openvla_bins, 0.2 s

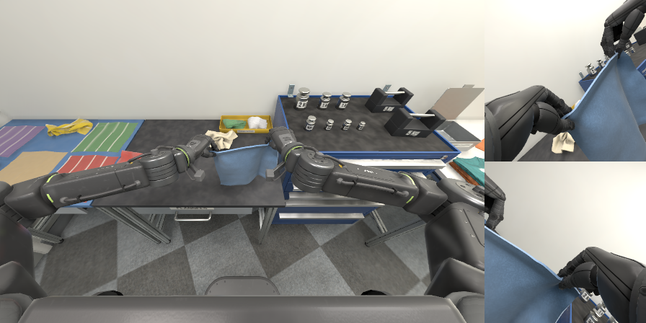R 88 -59 518, -15 7 99, -20 -98 4, 0, tips 9 37 105, 21 42 106, 6 50 107, -8 36 47, -19 35 43. L -92 -32 542, 33 24 91, -27 95 -15, 0, tips 12 -32 106, 22 -41 105, 5 -42 107, -8 -36 47, -18 -35 43. Base. Head 0 50. Camera 1448, 0 -64 -77

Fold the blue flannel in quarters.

127 135 132 127 127 127 0 128 128 128 128 128 128 128 128 128 128 128 128 128 128 128 126 127 125 137 112 125 0 128 128 128 128 128 128 128 128 128 128 128 128 128 128 128 128 128 128 128 128
